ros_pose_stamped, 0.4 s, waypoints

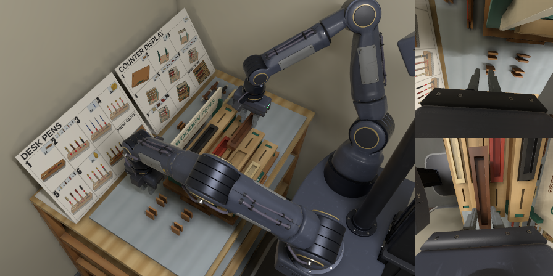R 417 -107 1014, 0 3 -100, 100 1 0, 30. L 574 247 944, 0 0 -100, -100 0 0, 18. Base. Camera 67 712 2058, 32 -52 -79, -84 -54 1
right_pose: {position: {x: 0.4170, y: -0.1066, z: 1.0139}, orientation: {x: -0.703, y: -0.711, z: -0.009, w: 0.009}}
right_gripper: {position: 0.0299}
left_pose: {position: {x: 0.5736, y: 0.2471, z: 0.9441}, orientation: {x: 0.706, y: -0.708, z: 0.001, w: 0.001}}
left_gripper: {position: 0.0184}
base: {forward: 0.0000, left: 0.0000, turn_left: 0.000}

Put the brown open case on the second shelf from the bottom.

right_pose: {position: {x: 0.4020, y: -0.0143, z: 0.9971}, orientation: {x: -0.704, y: -0.709, z: -0.016, w: 0.018}}
right_gripper: {position: 0.0000}
left_pose: {position: {x: 0.5736, y: 0.2475, z: 0.9439}, orientation: {x: 0.706, y: -0.708, z: 0.001, w: 0.001}}
